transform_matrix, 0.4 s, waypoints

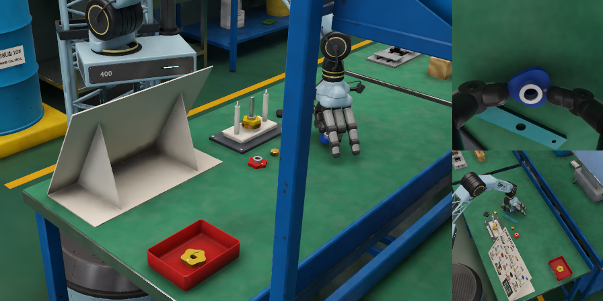R 569 502 871, 2 0 -100, 100 -6 2, 40, tips 0 -32 158, 30 115 165, 0 31 160, -30 116 163. Base. Camera 1905 -309 1640, -83 31 -47, 34 94 2
matrix: 0.060 0.998 0.021 0.569 0.998 -0.061 0.004 0.502 0.005 0.021 -1.000 0.871; gripper: 0.040; thumb: 0.000 -0.032 0.158; index: 0.030 0.115 0.165; middle: 0.000 0.031 0.160; ring: -0.030 0.116 0.163
base: 0.000 0.000 0.000

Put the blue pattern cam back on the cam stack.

matrix: -0.052 0.998 0.024 0.552 0.999 0.052 0.005 0.462 0.004 0.024 -1.000 0.936; gripper: 0.025; thumb: 0.000 -0.025 0.155; index: 0.030 0.110 0.168; middle: 0.000 0.020 0.156; ring: -0.030 0.110 0.168
